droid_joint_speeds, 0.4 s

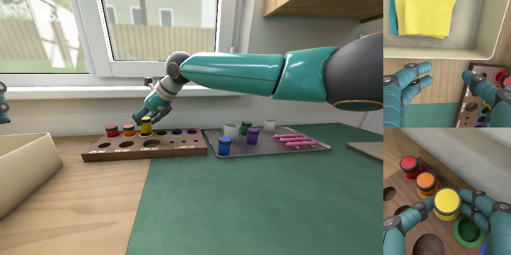R joints 73 25 -53 70 56 -51 102, 656 49 85, 52 48 -70, 68 -74 0, 33, tips 0 -26 145, 12 24 147, -12 24 147. L joints 103 81 -91 116 -85 72 57, 446 264 163, 18 -1 -98, 98 0 18, 42, tips 0 30 145, 12 -29 147, -12 -29 147. Torso joints 480. Base. Head -12 22. Camera 199 -19 233, 91 -19 -37, -21 -98 0

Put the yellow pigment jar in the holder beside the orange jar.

[0.02, -0.05, 0.00, -0.10, 0.02, 0.03, -0.05, 0.86, 0.000, 0.000, 0.000, 0.000, 0.000, 0.000, 0.000, 0.000, 0.000, 0.00, 0.00, 0.00, 0.00, 0.00, 0.00, 0.00, 0.67, 0.000, 0.000, 0.000, 0.000, 0.000, 0.000, 0.000, 0.000, 0.000, 0.000, 0.000, 0.000, 0.000, 0.00, 0.00]
